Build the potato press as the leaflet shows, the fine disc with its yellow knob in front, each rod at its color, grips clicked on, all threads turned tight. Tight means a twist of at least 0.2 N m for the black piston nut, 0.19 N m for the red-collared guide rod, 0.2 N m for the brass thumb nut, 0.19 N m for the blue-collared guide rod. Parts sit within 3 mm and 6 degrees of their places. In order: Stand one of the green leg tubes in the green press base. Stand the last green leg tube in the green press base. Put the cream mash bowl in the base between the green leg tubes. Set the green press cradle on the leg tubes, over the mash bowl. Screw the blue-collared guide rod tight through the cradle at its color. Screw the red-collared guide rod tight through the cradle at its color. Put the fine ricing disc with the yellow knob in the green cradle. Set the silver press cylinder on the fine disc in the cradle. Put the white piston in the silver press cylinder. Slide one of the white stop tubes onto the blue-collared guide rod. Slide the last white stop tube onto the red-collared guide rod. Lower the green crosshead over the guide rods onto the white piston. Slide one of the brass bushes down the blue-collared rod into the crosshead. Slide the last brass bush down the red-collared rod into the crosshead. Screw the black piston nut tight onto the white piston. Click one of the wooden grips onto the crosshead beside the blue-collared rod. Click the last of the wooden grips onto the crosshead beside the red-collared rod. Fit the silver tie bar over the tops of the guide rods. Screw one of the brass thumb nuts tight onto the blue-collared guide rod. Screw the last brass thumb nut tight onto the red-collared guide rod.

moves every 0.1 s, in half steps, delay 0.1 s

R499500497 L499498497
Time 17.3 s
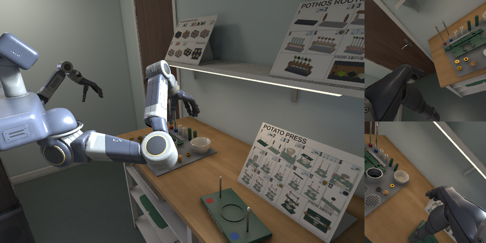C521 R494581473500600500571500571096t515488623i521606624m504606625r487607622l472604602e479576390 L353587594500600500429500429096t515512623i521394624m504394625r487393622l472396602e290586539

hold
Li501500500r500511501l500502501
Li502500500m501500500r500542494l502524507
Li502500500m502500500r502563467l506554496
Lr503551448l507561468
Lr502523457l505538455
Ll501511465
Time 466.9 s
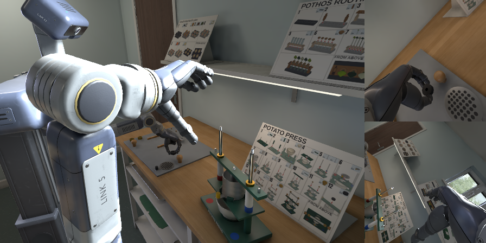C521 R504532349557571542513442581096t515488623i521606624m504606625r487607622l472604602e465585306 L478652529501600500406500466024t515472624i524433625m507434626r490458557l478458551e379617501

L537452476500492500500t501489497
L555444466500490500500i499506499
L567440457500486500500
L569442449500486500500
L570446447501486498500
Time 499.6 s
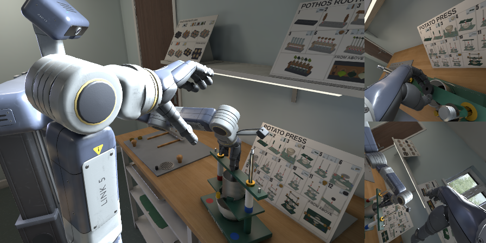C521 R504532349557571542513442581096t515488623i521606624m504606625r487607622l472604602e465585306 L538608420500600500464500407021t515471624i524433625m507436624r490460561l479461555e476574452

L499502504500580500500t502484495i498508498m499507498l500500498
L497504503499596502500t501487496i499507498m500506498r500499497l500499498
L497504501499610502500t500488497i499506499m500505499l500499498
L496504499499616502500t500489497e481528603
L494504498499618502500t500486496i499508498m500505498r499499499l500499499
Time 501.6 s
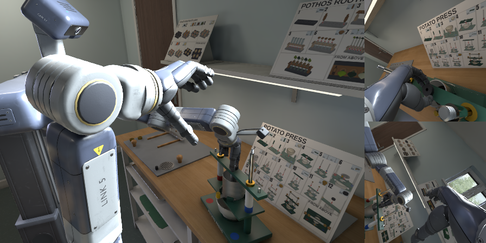C521 R504533349557571542513442581096t515488623i521606624m504606625r487607622l472604602e465585306 L538608420500600500467500405027t515474624i524432626m506433626r490459565l479461559e475573449

Lt503468488i498514495m499515493r500500497l500500497
Lt504464484i498518494m499517492
L498500499m499518492r500500497l501499497
L499504502500502500500t503466485i497519494r500500497
L499504504500528500500t503469487i496518495m500517493l501499498
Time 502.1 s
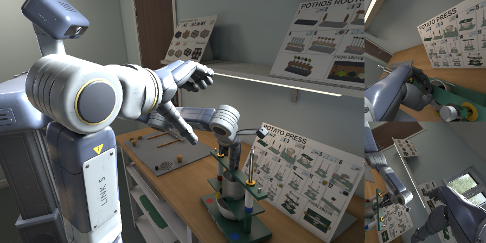C521 R504532349557571542513442581096t515488623i521606624m504606625r487607622l472604602e465585306 L538608420500600500467500406022t516470623i525433625m505435624r490459562l479461556e475573449

L499504504500562500500t503472489i497516495m501515494r500499497l500500498e503536566
L499504504500582500500t502477492i498513497m501512496l500500498
L499504504499598502500t501481494i498511497m501510497r500499497l500500498
L497504501499610502500t501483495i498509498m501508497r500499497l500499498e487534605
L497504501499616502500t501486496i498508498m501507497
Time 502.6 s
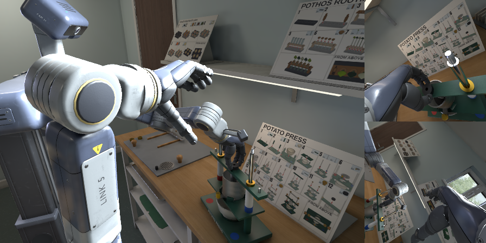C521 R504532349557571542513442581096t515488623i521606624m504606625r487607622l472604602e465585306 L539608421500600501414500449022t515472624i524433625m505435625r490458558l479460553e475582473

L498504499499618502500t501488497i498507499m501506498l500499499
L496504501497614501500i498507498r500499499l500499499e476520574
L496504501498604499500t500487496
L496502501498534499500t500494499i500503499m500502499
L494498500498450499500t500501500i501500500m500499500r500501500l500501501
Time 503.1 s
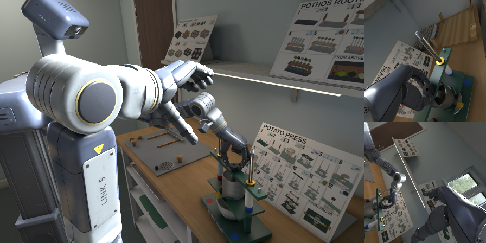C521 R504533349557571542513442581096t515488623i521606624m504606625r487607622l472604602e465585306 L539608420500600501408499540024t516473624i524433625m506435625r490457556l478458551e470586488

L494498498500404500500t500502500i500498500m500498500e518488451
L496498499500388500500t501500500i499500500m500500499
L496498501500382500500t501501500i500499500m500499500
L496498501501382498500t501502500i500499500m500498500e520466395
L497498501503390499500
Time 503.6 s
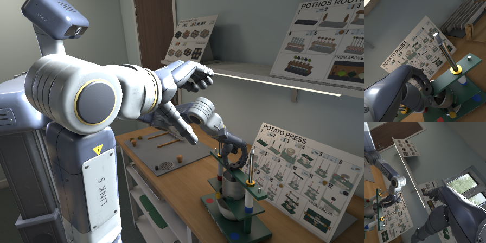C521 R504533349557571542513442581096t515488623i521606624m504606625r487607622l472604602e465585306 L539608420499600499413499451028t515475624i524431625m506432625r490458556l478459552e475581468

L496498501502400501500t500501500
L494498500502414501500t499496500i500503500m501503500r500502510l501502508
L493498502503450499500i500504500
L495498503501484498500t499496500i500504500
Lt500494499i499502500m499503499
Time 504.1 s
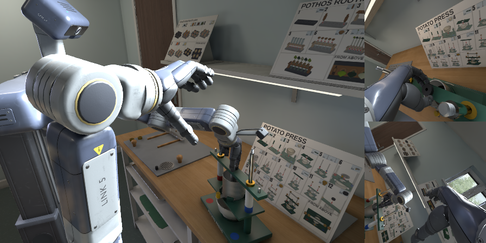C521 R504533349557571542513442581096t515488623i521606624m504606625r487607622l472604602e465585306 L538608420500600501467500406027t515474624i524433625m507433625r490460565l479461559e475573449

L495498503500500500500t502478493i498509497m499510496r500499498l500499498
L495498503t504466486i497515495m499516493r500500497l501500497
Lt504468487r500500497l501500497
L497500501t503469488i498516495m499516494r500500497l501499498
L497504503500506500500t503471489r500500497l501500498
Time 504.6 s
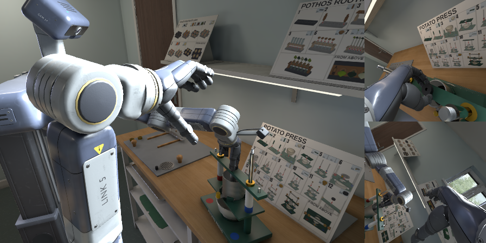C521 R504533349557571542513442581096t515488623i521606624m504606625r487607622l472604602e465585306 L538608420500600500467500406023t516471624i523434625m506434625r490460563l479461557e475573449

L497504503500536500500t502474491i499514496m500514495r500500497l500500498e504518539
L497504503499566502500t501477492i499511497m500511496r500500497l500500498
L496504505499584502500t500482495i499509498m500509497l500500498
L497504503497600501500t500485495i498507498m500508497r500499497l500499498
L497504503497612501500t500487496i499506498m501506498l500499498e486536607
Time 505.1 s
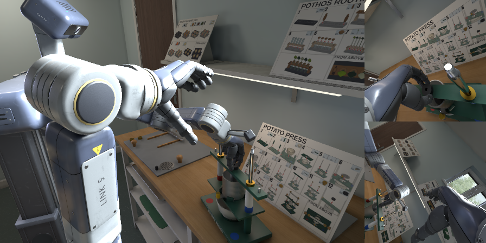C521 R504532349557571542513442581096t515488623i521606624m504606625r487607622l472604602e465585306 L539608420500600501431500428023t516472624i524434625m505434625r491460559l479460554e476579462

L497504501500618500500t500487497
L496504501500618500500t500484496i499507499m500507498r499499499l500499499
L496504501497612501500t501476492i498510497m499511496e477514570
L498502499498600499500t501475492i498511497r499498499
L497502501499562497500t501477492m500511496
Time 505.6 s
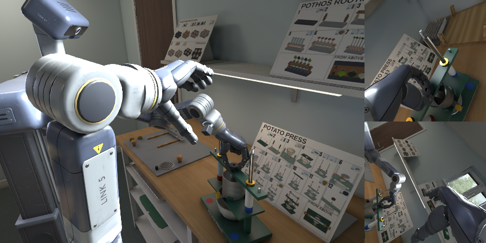C521 R504532349557571542513442581096t515488623i521606624m504606625r487607622l472604602e465585306 L539609420499600501403499526023t515472624i524434625m506434625r490459557l478459551e471586487

L497502501498522499500t501478493i499510497
hold
Lt501480494i499508498m500509497
L496502501500494500500t501485496i499506499m500507498
L495500503500456500500t500495499i499502499m500503499
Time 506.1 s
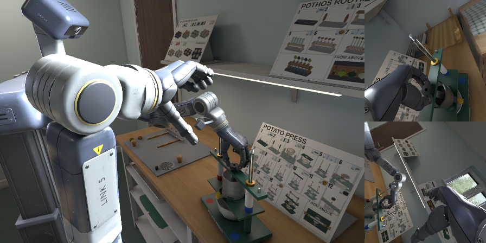C521 R504533349557571542513442581096t515488623i521606624m504606625r487607622l472604602e465585306 L539609420500600501414500551023t515472624i524435625m506434625r490457556l478459551e470586490

L495498503499416502500t500501500i500499500m500499500
L496498501500394500500t501502500i500498500m500498500e523484442
L496498499501386498500t501500500i500500499m500501500
L498498499501382498500t501501500i500499500m500500499
L497498501502382501500t500502500i500498500m500499500
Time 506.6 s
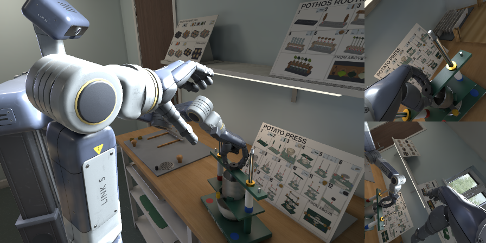C521 R504533349557571542513442581096t515488623i521606624m504606625r487607622l472604602e465585306 L539609420499600500405499468027t515475624i524433625m506432625r490457556l478459551e475583473

L496496501502392501500m500498500e512454392
L496496501503402499500
L495498503503420499500t500495500i499504500m500504500r500502510l501502508
L493498502503456499500t501492499i499503500m500503499r500502509
Lt500499500i499500500m500501500r500501508
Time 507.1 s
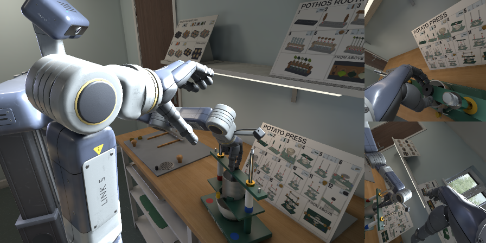C521 R504533349557571542513442581096t515488623i521606624m504606625r487607622l472604602e465585306 L539608420499600500465500406027t515474624i524432625m506433625r490459561l479460555e476572449

Lt501494498i499504499m500503499
Lt502480494i499511497m500510497r500500499l500500499
Lt503468488i498517495m499515494r500500497l500500497
L496500501t504464485i498519494m499516493
L497502501t504466486m499515494r500500497l501500497
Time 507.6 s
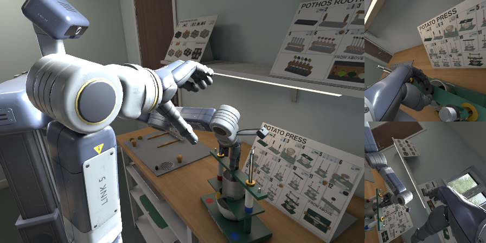C521 R504532349557571542513442581096t515488623i521606624m504606625r487607622l472604602e465585306 L538608420500600501467500406022t515471624i524433625m506436624r490460564l479461558e476572449

L497504503498510499500t504470488i498517495m500513495r500500497
L497504503497542501500t503474490i497514496m500511496l501499498
L499504504499570502500t502479493i498511497m500508497r500499497l500500498
L499504504500588500500t501485496i498509498m500506498l500500498e498538590
L497504501500604500500t501488497i499507499m501504499r500499497l500500498
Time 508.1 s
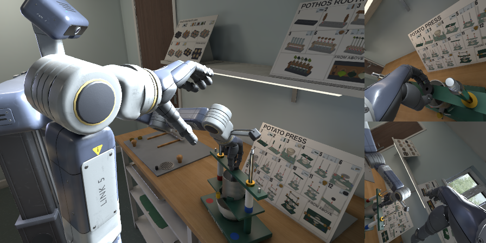C521 R504532349557571542513442581096t515488623i521606624m504606625r487607622l472604602e465585306 L539608420500600501435500424021t515471624i524433625m505436624r490459559l479460554e476579464

L496506501499614502500t501489497m501503499l500499498
L496506501499618502500t501490497i499506498r500499498e478528600
L496504499499616502500t501491498m500503499l500499499
L494504498497612501500t501490498i499508498m500504499r500499499l500499499
L494502498498584499500t500492498i499505499m500503499
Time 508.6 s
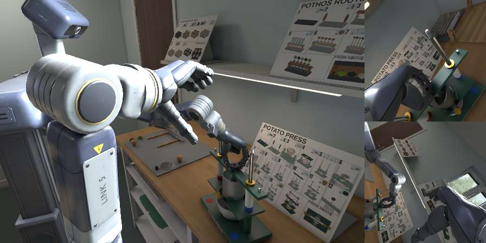C521 R504533349557571542513442581096t515488623i521606624m504606625r487607622l472604602e465585306 L539609421499600502402499520023t515472624i524433625m506435624r490458557l478459551e471586487

L496500499498502499500t500498499i500501500m500501500l500501500e501498504
L496498499497430501500t500501500i500499500m500499500r500501501l500501501
L494498498500398500500t501502500i500497500m500497500
L496498499501388498500t501500500i500499500m500499500
L496498499501384498500t501501500i500498500m500498500e524470402
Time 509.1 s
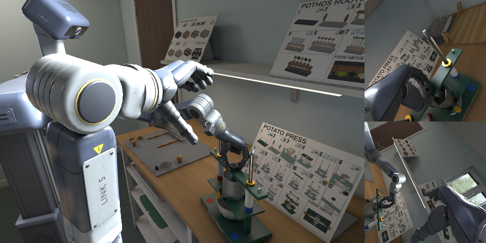C521 R504532349557571542513442581096t515488623i521606624m504606625r487607622l472604602e465585306 L539608420499600500401499487028t514474624i524431625m506433625r490459557l478460552e474584477

L497498501501384498500t501501500
L497496501503392499500m500499500
L496496501502402501500
L494498500500422500500t500496500i500505500m500503500r500501509l501501508
L493500502501460498500
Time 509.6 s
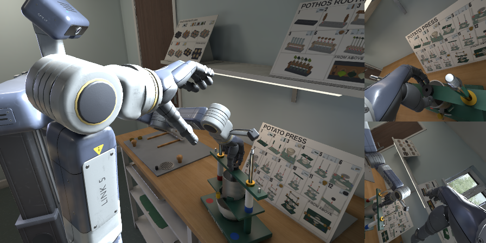C521 R504533349557571542513442581096t515488623i521606624m504606625r487607622l472604602e465585306 L539608420499600500458499409030t515476624i524430625m506431625r490459558l478460552e476573451

L494498504503490499500t500496500i500505500l501501506
Lt501489497i499504498m500504498r500500501l500500501
Lt503474491i498510496m500510495r500500497l500500497
Lt504467487i498514495m499514494l501500497
Lt503468487i498516495m499515494r500500497
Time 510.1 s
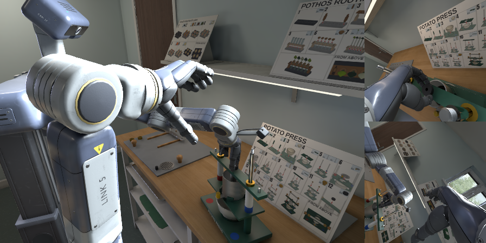C521 R504532349557571542513442581096t515488623i521606624m504606625r487607622l472604602e465585306 L538608420500600500467500406023t515472624i524433625m506433624r490460564l479461558e475573449

L497502501t503468486m499516494r500500497l501499498
L497504501500514500500t503469487m500515494l500500498
L497502503500546500500t503472489i498514496m500514495r500500497l500500498e505524550
L497502503497572501500t502475490i498513496m500513495r500500497l500500498
L497504503497590501500t501478492i498511497m500512496l500499498
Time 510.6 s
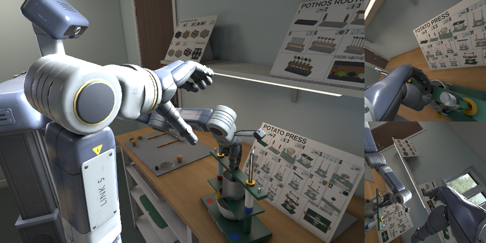C521 R504532349557571542513442580096t515488623i521606624m504606625r487607622l472604602e465585306 L539609420500600501446501416022t516471624i524433625m506433624r490460560l479461554e476577459

L497504503499604502500t501480493i498510497m500510496r500499498l500499498e492536603
L497504503500614500500t501482494i498509498m500509497l500499498
L497504501499618502500i498508498r499499498
L496504501499614502500i499509498r499499499l500499499e475520582
L496504501497610501500t501479493i499511497m500510496
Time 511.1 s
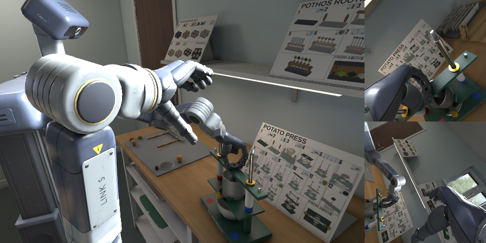C521 R504532349557571542513442581096t515488623i521606624m504606625r487607622l472604602e465585306 L539609421499600501400499502023t516471623i523433625m506434624r490459557l478459551e472585485

L496502499498576499500t500486496i499507498m500506498
L498498499498494499500t500498500i499501500m500501500
L496496499498426499500t500501500i499498500m500499500l500501500
L496498499500396500500t501502500i500497500m500498500e522484440
L496498501500386500500t501499500i500499500m500499500
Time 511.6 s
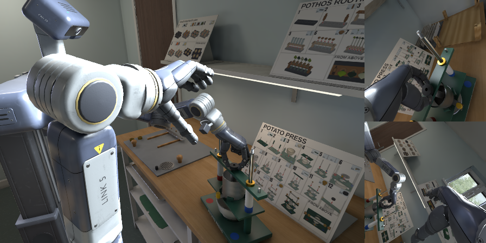C521 R504533349557571542513442581096t515488623i521606624m504606625r487607622l472604602e465585306 L539609420499600501400499507027t515474624i523432625m506432625r490458557l478459551e473585482

L497496501501382498500t501501500i500499500m500499500r500501500
L497496501501382498500e517462390
L496498501501392498500i500501500m500501500
L496498501503404499500i500501500
L494498500502428501500t499496501i500504501m500503501r500500509l501501508
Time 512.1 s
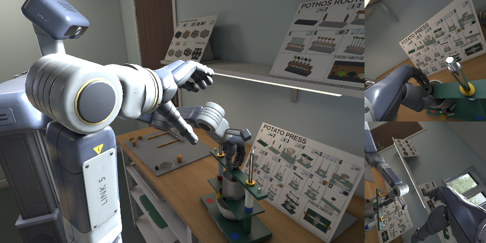C521 R504533349557571542513442581096t515488623i521606624m504606625r487607622l472604602e465585306 L539609420500600500445500416029t516475624i523431625m506431625r490459557l478459551e476575454

L493498502500464500500i500499501m500503501
Lt499497500i500502500m500501500r500500507
L497498503t501483494i499509497m500507497r500499500l500500501
L497500503t503473489i498515495m500512494r500500497l500500497
L497502501t502478492i498512496m500509496l501500497
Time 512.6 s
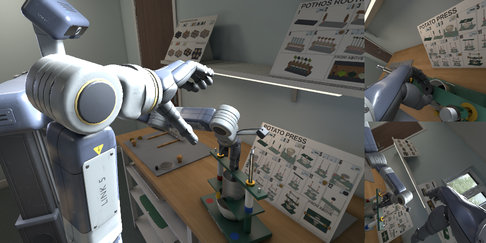C521 R504532349557571542513442581096t515488623i521606624m504606625r487607622l472604602e465585306 L538609420500600500467500405023t515471624i524432625m506434625r490459565l478461559e475573450

L497502501500516500500t502477492i498514496m500511496r500500497
L497502501500550500500t503476492i499515496r500500497l501499498e504526552
L499502504500574500500t503477492l500499498
L497502503500590500500t503478492i498514496r500500497l500500498
L497502501499606502500t502480493i498512497m500508497l500500498e490536602
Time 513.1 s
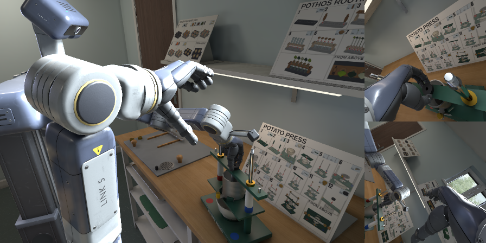C521 R504532349557571542513442581096t515488623i521606624m504606625r487607622l472604602e465585306 L539609420500600500439500421021t515471624i524433625m506435624r490459560l479460555e476578460

L497502501499616502500t502482494i498510497m500507498r500499497l500499498
L496502499499618502500t501483495m500506498l500499498e477526596
L496502499498614499500t501484495
L496502499498610499500t501485496i499510498r500499499l500499499
L496502499498588499500
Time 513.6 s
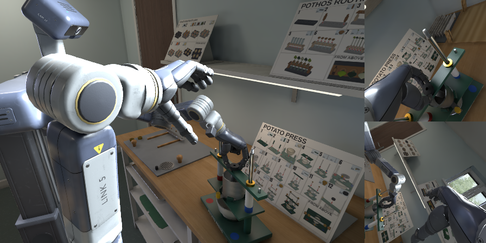C521 R504532349557571542513442581096t515488623i521606624m504606625r487607622l472604602e465585306 L539609421500600501403500524022t516471624i524432625m506435624r490459557l478459552e470586488

L498502499498544499500t502484495r500499499
Le500496506
L496502501t502485496i498509498m500505499r499499499
hold
L496500501499480502500t501492498i499505499m500503499
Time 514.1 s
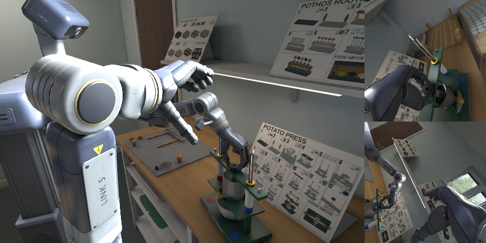C521 R504533349557571542513442581096t515488623i521606624m504606625r487607622l472604602e465585306 L539609420501600501414500552022t516471624i524433626m506435625r490457556l478458551e470586490

L496498501499440502500t500499500i500501500m500501500r501500500
L496498501500408500500t500501500i501499500m500499500
L496498499500394500500t500502500i500497500m500497500
L498498499500386500500t501499500i500500499m500500499e528472414
L498496499503382499500t501500500i500499500m500500499
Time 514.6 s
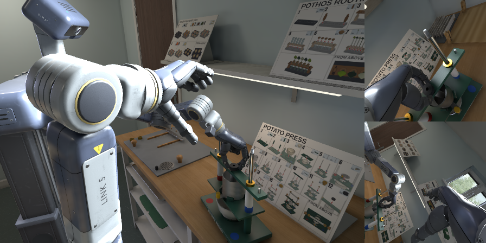C521 R504532349557571542513442581096t515488623i521606624m504606625r487607622l472604602e465585306 L538609420499600500401499483027t515474624i524431626m506433625r491457556l478458551e474583477

L498496499503384499500t501501500i500499500m500499500
L496496499500394500500t501502499m500498500
L496496501500404500500m500498500
L493498502503430499500t500499500i499501500r499503510l501503509
L493500502503468499500t501484496i499508498m500507498r499502509l501503507
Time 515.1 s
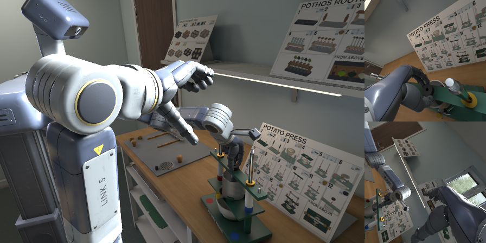C521 R504533349557571542513442581096t515488623i521606624m504606625r487607622l472604602e465585306 L539608420499600499460499408030t516476624i524430625m506431624r491457556l478458551e476573450

Lt499499501i500504500m500502501r500501508l500502507
Lt499503501i500499500m500503501r500500503l500500502
Lt501489498i499506499m500502500r500500501
Lt503472490i498513496m499510495r500500497l501500497
Lt504464485i498518494m499514493
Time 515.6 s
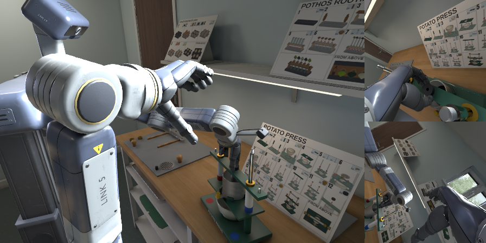C521 R504532349557571542513442581096t515488623i521606624m504606625r487607622l472604602e465585306 L538609420500600500467500405025t515474624i524432625m507435625r490460566l479461559e475573449

Lt504469487i498517494m499512494r500500497
Lt504471488i498518494m500513495r500500497l501500497
L497502503t503474490i498516495m500511496
L499504504500520500500t503477492i498514496m500509497r500500497e503506522
L499504504499552502500t503481494i498511497m499507498r500500497l500500498
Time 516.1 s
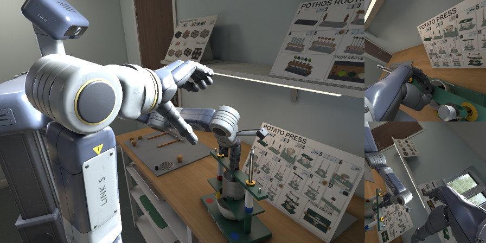C521 R504532349557571542513442581096t515488623i521606624m504606625r487607622l472604602e465585306 L538609420500600501462501408021t515471624i524433625m506436624r490460560l480461554e476573451

L497504503499576502500t502485496i498509498m500505499
L499504502499594502500t502487496i498508498r500499498l500499498
L499504502499608502500t501488497m500503499e489536604
L496504501497616501500t501489497r499499498
L496504499497618501500t501486496i499509498m500504498r499499499l500499499e476528598
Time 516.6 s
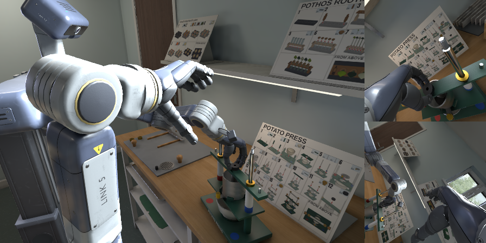C521 R504533349557571542513442581096t515488623i521606624m504606625r487607622l472604602e465585306 L539609421499600501404500473022t515472624i523433625m506436624r490459557l479460552e474583477

L494504498498614499500t502483495i499510497m500505498
L494504498498610499500t502481494i499511497m500506498r500498499
L496500499t501490498i499506499m500503499r500499500
L494498500500476500500t500501500i499500500m500500501r500501500e504494493
L494498498500416500500t500502500i500499500m500499500
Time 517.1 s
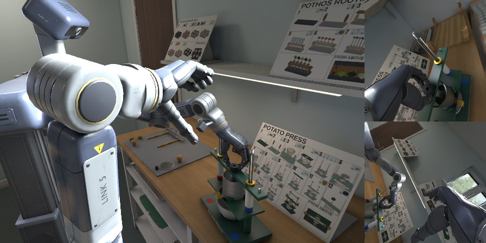C521 R504532349557571542513442581096t515488623i521606624m504606625r487607622l472604602e465585306 L539609421500600501405499531023t515472624i523432625m506436624r490458557l479459551e471585488

L494498498500394500500t500503500i500497500m500497500
L496498499500386500500t500499500i500499500m500500499e524476413
L496498499501382498500t500501500i500499500m500499500
L497498501501386498500i500501500m500499500
L496498501500396500500t501501500
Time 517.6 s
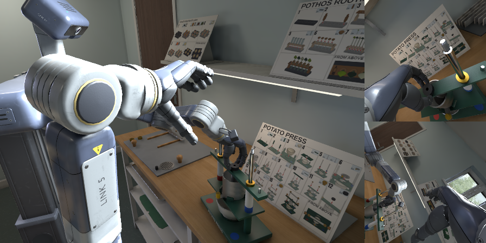C521 R504533349557571542513442581096t515488623i521606624m504606625r487607622l472604602e465585306 L539609420500600500426499432028t514475624i523430625m506433624r490459557l479459551e476579464

L496498501502406501500t501500500m500499501r500500502l500501502e499450399
L494498500503434499500m500499501r500501509l500502508
L493498502503472499500t501484496i499507498m500506498r500500507l500501507
L494498504500494500500t503469490i499515496m499514495r500499502l501500502
Lt504463484i498519494m499517493r500500497l501499497
